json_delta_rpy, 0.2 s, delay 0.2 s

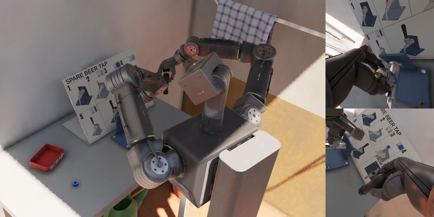R 534 -236 220, 0 0 -100, 79 61 0, 21, tips 14 22 104, 20 56 106, 5 55 106, -9 35 48, -18 35 44. L 503 -26 125, 0 0 -100, -59 -81 0, 35, tips 12 -13 105, 21 -61 106, 5 -61 106, -8 -35 47, -19 -35 43. Base. Camera -521 727 1130, 59 -54 -60, -63 -77 6

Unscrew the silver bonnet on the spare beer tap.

{"right": {"grip": 0.07}, "left": {"position": {"x": 0.1, "y": -0.4, "z": 0.5}, "rotation": {"roll": -0.5, "pitch": 0.3, "yaw": -23.4}, "grip": 0.52, "index": {"index_x": 0.0, "index_y": -1.1, "index_z": 0.0}, "middle": {"middle_x": 0.0, "middle_y": -2.1, "middle_z": 0.0}, "ring": {"ring_x": 0.2, "ring_y": 0.5, "ring_z": 1.4}, "little": {"little_x": -0.1, "little_y": 0.0, "little_z": 1.0}}}
